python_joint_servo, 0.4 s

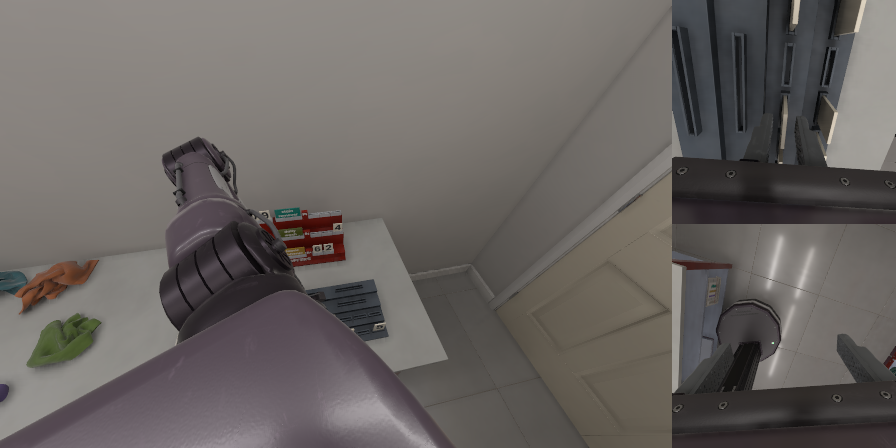R joints -20 125 24 121 -71 28 140, 398 -320 444, 0 0 -100, 0 -100 0, 110. L joints 22 89 -98 118 -15 -28 -105, 137 366 75, 0 0 -100, -39 -92 0, 23. Torso joints 926. Base. Head 57 46. Camera 97 68 838, 37 58 -73, 84 -55 0
right.servo_j([-0.342, 2.189, 0.416, 2.119, -1.245, 0.488, 2.436])
right.gripper.move(0.110)
left.servo_j([0.384, 1.547, -1.714, 2.061, -0.267, -0.497, -1.838])
left.gripper.move(0.023)
torso.move(0.926)
base.move(0.000, 0.000, 0.000)
head.move(0.994, 0.811)

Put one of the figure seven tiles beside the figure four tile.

left.servo_j([0.384, 1.554, -1.712, 2.068, -0.269, -0.497, -1.838])
left.gripper.move(0.000)
head.move(0.992, 0.811)
